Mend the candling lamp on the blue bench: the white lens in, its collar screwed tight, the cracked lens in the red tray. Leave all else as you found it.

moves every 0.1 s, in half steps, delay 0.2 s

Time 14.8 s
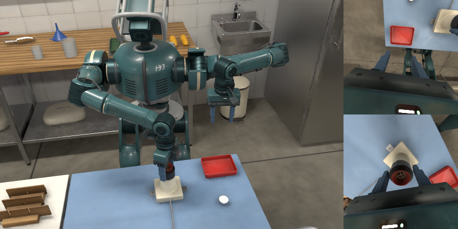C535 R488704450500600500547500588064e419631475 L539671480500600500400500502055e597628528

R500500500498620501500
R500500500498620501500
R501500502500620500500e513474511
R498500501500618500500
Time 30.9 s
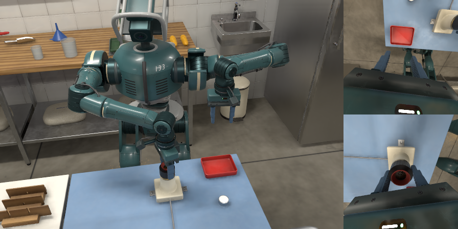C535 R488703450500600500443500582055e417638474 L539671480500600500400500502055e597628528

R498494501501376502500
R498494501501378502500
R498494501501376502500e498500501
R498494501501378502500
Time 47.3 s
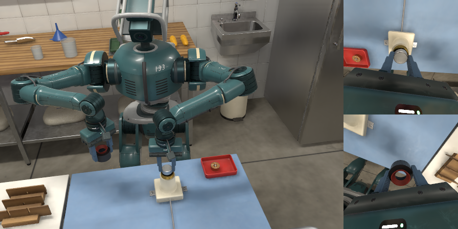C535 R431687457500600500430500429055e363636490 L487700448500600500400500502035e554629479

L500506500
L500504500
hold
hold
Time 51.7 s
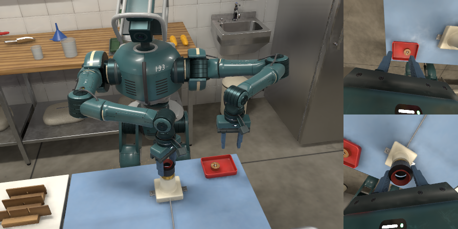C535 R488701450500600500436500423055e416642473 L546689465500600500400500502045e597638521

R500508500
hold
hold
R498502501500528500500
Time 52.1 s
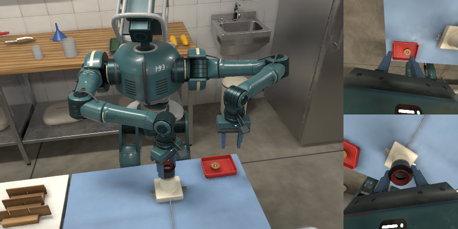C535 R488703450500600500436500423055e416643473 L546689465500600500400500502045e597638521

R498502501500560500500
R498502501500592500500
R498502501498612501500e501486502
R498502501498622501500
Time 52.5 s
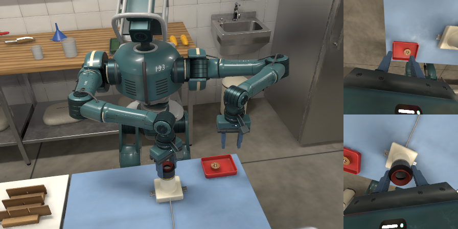C535 R488703450500600500422500437055e416643473 L546689465500600500400500502045e597638521

R498502501498622501500
R498504501498624501500
R498504501498626501500
R498504501498622501500
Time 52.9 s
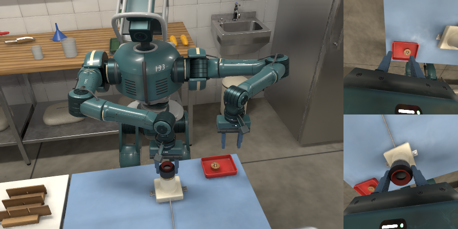C535 R488703450500600501401500514055e417641473 L546689465500600500400500502045e597637521

R498504501498622501500
R498504501498624501500e502484504
R498504501498624501500
R498504501498624501500
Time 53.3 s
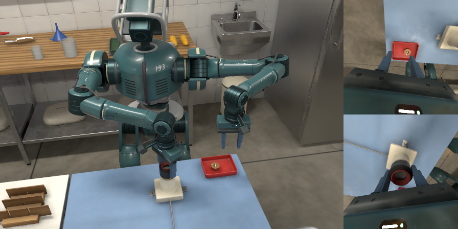C535 R488703450501600501457500590055e417638474 L546689465500600500400500502045e597638521

R498502501498624501500
R498502501498622501500
R498502501498624501500e509478504
R498502501499624503500
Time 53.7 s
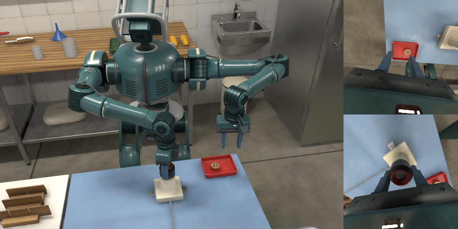C535 R489703450501600500542499591055e417636474 L546689465500600500400500502045e597638521

R498502501499624503500
R498502501499622503500
R498502501499624503500
R498502501501624502500
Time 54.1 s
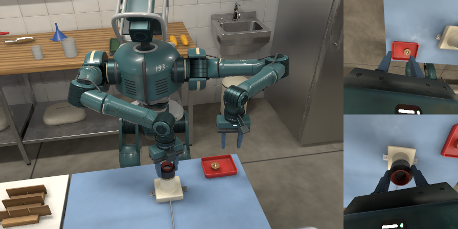C535 R489703450501600500593499536055e418632475 L546689465500600500400500502045e597638521

R498502501501620502500
R498502501501602502500
R498502501501582502500
R498502501501548502500
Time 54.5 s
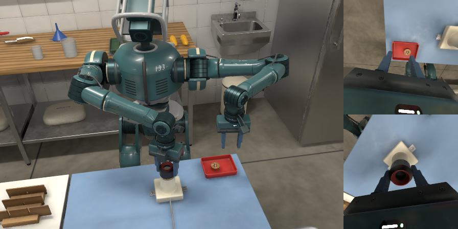C535 R488703450501600500583499444055e420628476 L546689465500600500400500502045e597638521

hold
hold
hold
R498502501501500502510
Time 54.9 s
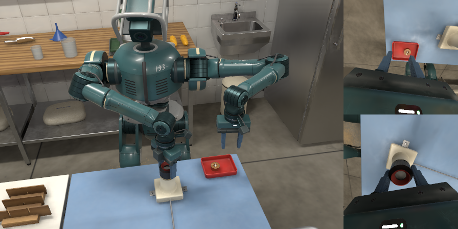C535 R488703450501600500563500423055e421627477 L546689465500600500400500502045e597638521

R498502501501500502509
hold
hold
R500500500500484500500
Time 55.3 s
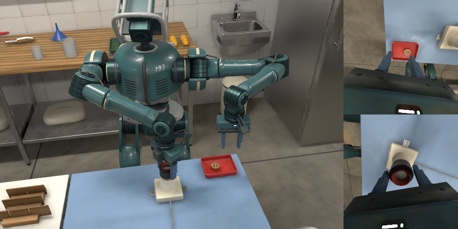C535 R488704450500600500563500422064e421627477 L546689465500600500400500502045e597638521

R500500500500456500500
R500500500500426500500
R502498499500400500500
R500500500500384500500
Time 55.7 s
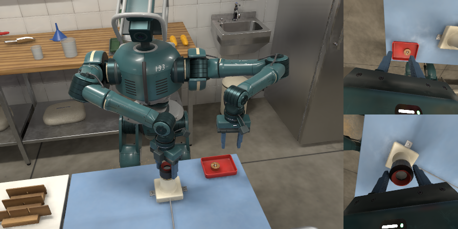C535 R488704450500600500577500437064e420628477 L546689465500600500400500502045e597638521

R500500500502380499500e494512497
R500500500500378500500
R502500499500378500500
R500500500500378500500
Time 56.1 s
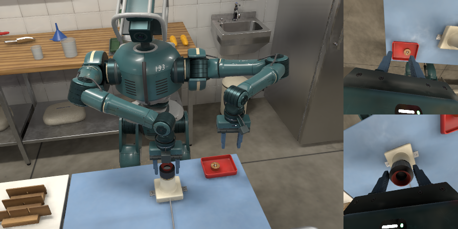C535 R488704450500600500599500513064e419631475 L546689465500600500400500502045e597638521

R500500500500380500500
R500500500500378500500
R500500500501380502500
R500500500501382502500
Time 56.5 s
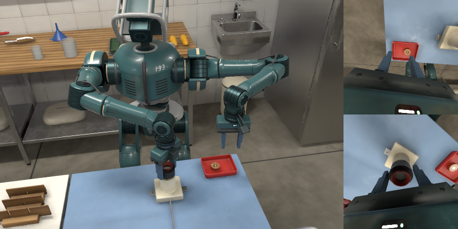C535 R488703450500600500544500590064e418636474 L546689465500600500400500502045e597638521

R500500500500378500500
R500500500502378499500
R500500500502378499500
R500500500501380502500
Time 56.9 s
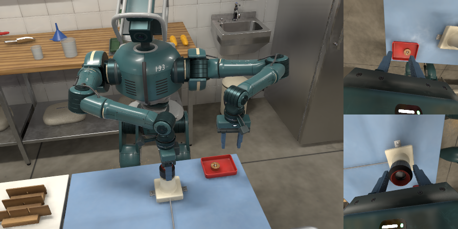C535 R488703450500600500471500596064e417638474 L546689465500600500400500502045e597638521

R500500500500380500500e502502499
R501502502500380500500
R500500500500378500500
R500500500501380502500
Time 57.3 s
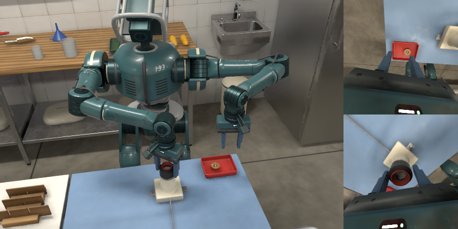C535 R488703450500600500409500540064e417640473 L546689465500600500400500502045e597638521

R501500497501378502500
R500500500500388500500
R501500502500408500500
R500500500500436500460
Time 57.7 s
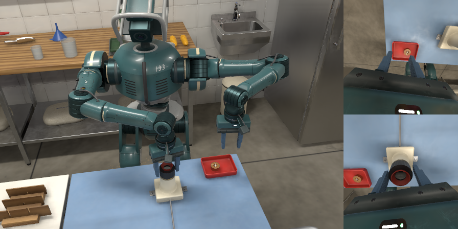C535 R488704450500600500410500457064e417642473 L546689465500600500400500502045e597638521

R500500500500470500460
R500500500500492500460
R500500500500500500490
R500500500500500500490
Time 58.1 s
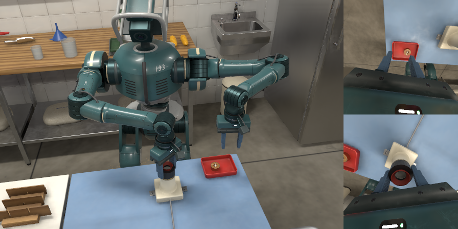C535 R488704450500600500432500427055e416643473 L546689465500600500400500502045e597638521

R500500500500500500490
R500500500500516500500
R500500500500544500500
R500500500500576500500
R500500500500602500500
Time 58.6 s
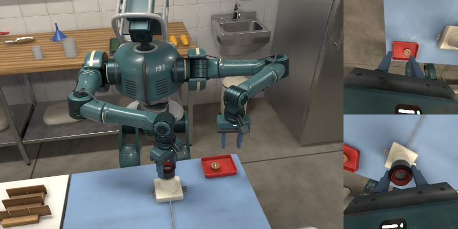C535 R488704450500600500429500429055e416643473 L546689465500600500400500502045e597638521

R500500500500618500500
R500500500500622500500e499486503
R500500500500622500500
R500500500500622500500
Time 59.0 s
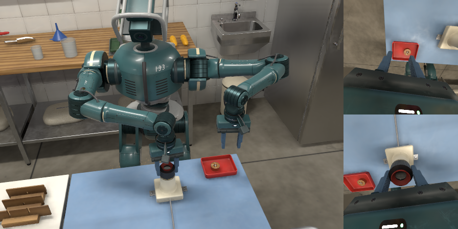C535 R488704450500600500401500488055e417642473 L546689465500600500400500502045e597638521

R498500501498622501500
R498500501498624501500
R498500501498624501500
R498500501498624501500
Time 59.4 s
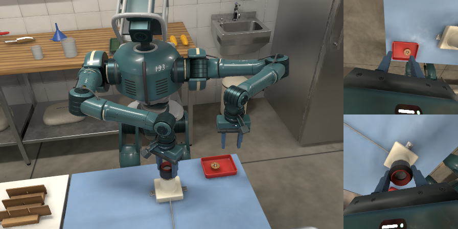C535 R489704450500600500427500568055e417640473 L546689465500600500400500502045e597638521

R498500501498622501500
R498500501498622501500e505478504
R498500501498622501500
R498500501498622501500
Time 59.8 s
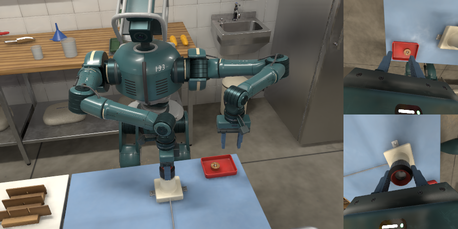C535 R489704450500600501517499598055e418637474 L546689465500600500400500502045e597638521

R498500501498622501500
R498500501498622501500
R498500501499622503500
R498500501499622503500
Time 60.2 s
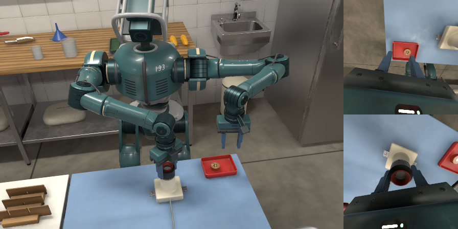C535 R489704450501600501587499550055e418633475 L546689465500600500400500502045e597638521

R498500501499622503500
R498500501499622503500
R498500501499612503500
R498500501501594502500
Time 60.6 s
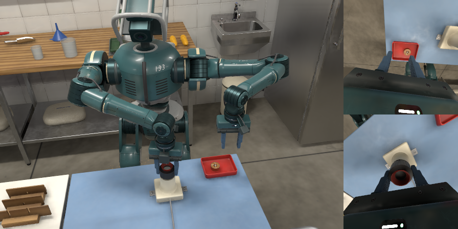C535 R488704450501600500597499476055e419631476 L546689465500600500400500502045e597638521

R498500501501564502500
R498500501501530502500
R498500501501508502500
hold
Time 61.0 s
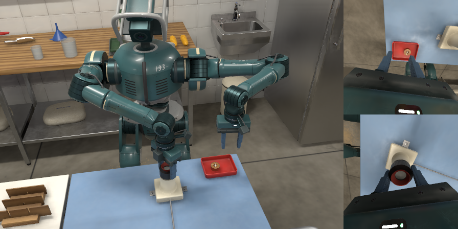C535 R488704450501600500559499419055e420628477 L546689465500600500400500502045e597638521

hold
R498500501501500502510
R498500501501500502509
hold
hold
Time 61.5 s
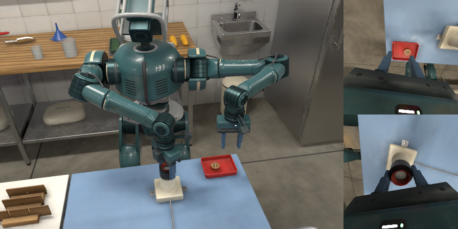C535 R488704450501600500559499419055e420628477 L546689465500600500400500502045e597638521

R503500501500484500500
R503500501500456500500
R500500500500424500500e499504498
R500500500500398500500
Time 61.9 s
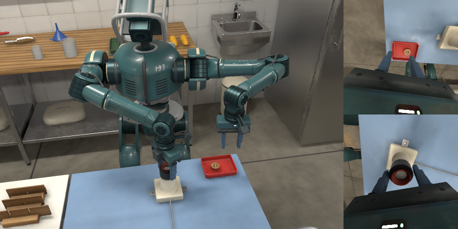C535 R488704450500600500565500424064e420628476 L546689465500600500400500502045e597638521

R500500500500384500500
R500500500501378502500
R499500498501376502500
R500500500500378500500
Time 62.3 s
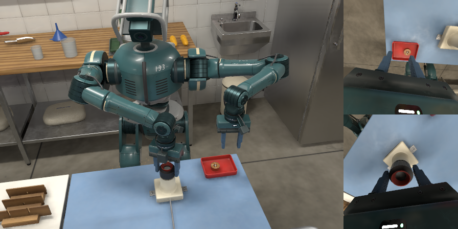C535 R488704450500600500597500475064e420630476 L546689465500600500400500502045e597638521

R500500500502378499500
R500500500500378500500
R500500500500378500500
R500500500500380500500
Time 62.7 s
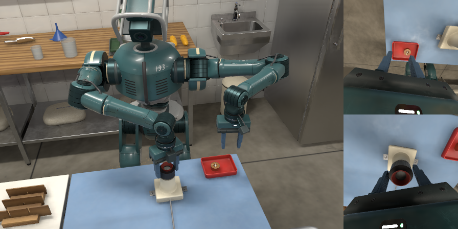C535 R488704450500600500581500559064e418634475 L546689465500600500400500502045e597638521

R500500500500378500500
R500500500501376502500
R500500500501378502500
R500500500502378499500
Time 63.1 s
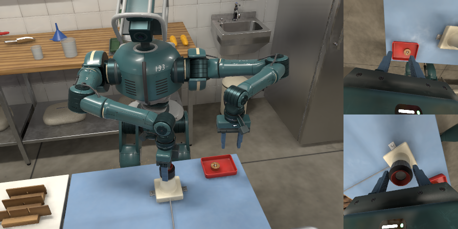C535 R488704450500600500507500600064e417638474 L546689465500600500400500502045e597638521

R500500500502378499500e497506499
R500502500500376500500
R502500499500376500500
R500500500501376502500
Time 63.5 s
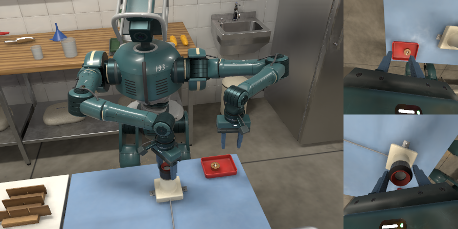C535 R488704450500600500421500561064e417640473 L546689465500600500400500502045e597638521

R500500500501378502500
R501500502500376500500
R500500500500388500500
R500500500500406500500
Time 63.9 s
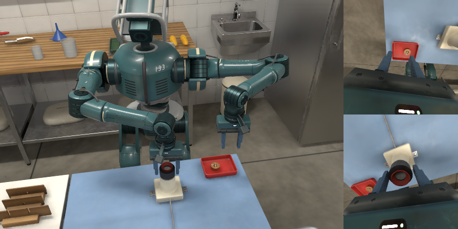C535 R488704450500600500401500488064e417642473 L546689465500600500400500502045e597638521

R500500500500436500460
R500500500500470500460
R500500500500492500460
R500500500500500500490
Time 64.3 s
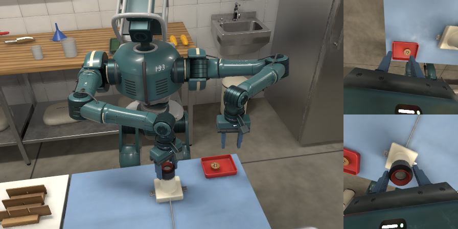C535 R488704450500600500429500429062e416644473 L546689465500600500400500502045e597638521

R500500500500500500490
R500500500500500500490
R500500500500516500500
R500500500500544500500
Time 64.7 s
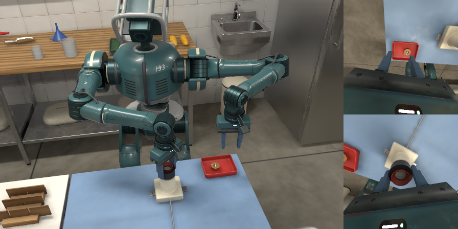C535 R488704450500600500432500427055e416644473 L546689465500600500400500502045e597638521

R500500500500576500500
R500502500500602500500e501488502
R500502500500618500500
R500502500500620500500
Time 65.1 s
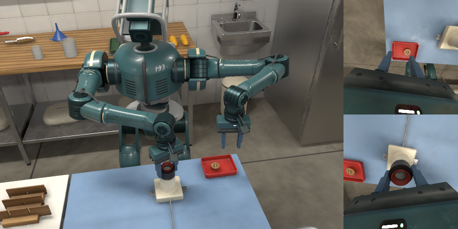C535 R488704450500600500409500458055e416643473 L546689465500600500400500502045e597638521

R500502500500622500500
R500502500500624500500
R500502500500624500500
R498502501498624501500
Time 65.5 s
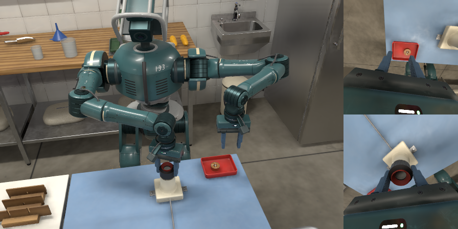C535 R488704450500600500409500541055e417641473 L546689465500600500400500502045e597638521

R498502501498622501500
R498502501498622501500e502482504
R498502501498622501500
R498502501498622501500
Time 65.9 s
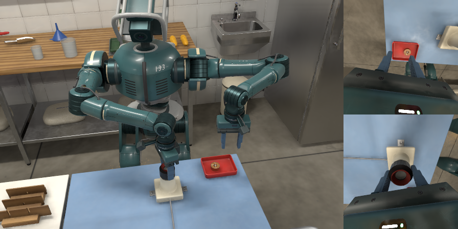C535 R489704450500600501474500596055e417640473 L546689465500600500400500502045e597638521

R498502501498622501500
R498502501498624501500
R498502501498624501500
R498502501498624501500
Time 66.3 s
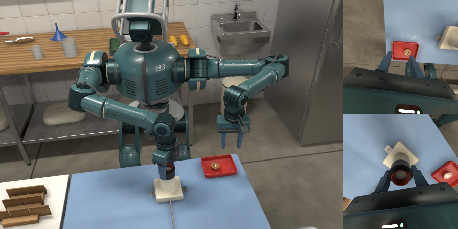C535 R489704450501600501565499576055e418636474 L546689465500600500400500502045e597638521

R498502501498624501500
R498500501499622503500e507476508
R498500501499622503500
R498500501499624503500
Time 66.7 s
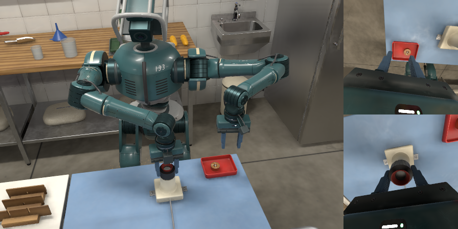C535 R489705450501600500600499509055e418634475 L546689465500600500400500502045e597638521

R498500501499614503500
R498500501499592503500
R498500501501564502500
R498500501501530502500
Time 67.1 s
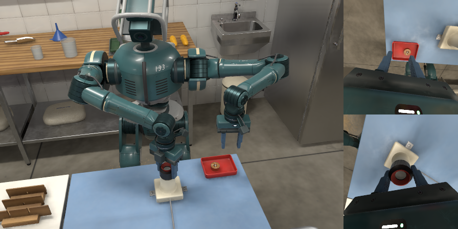C535 R488705450501600500574499433055e420630476 L546689465500600500400500502045e597638521

R498500501501508502500
hold
hold
R498500501501500502510
R498500501501500502509
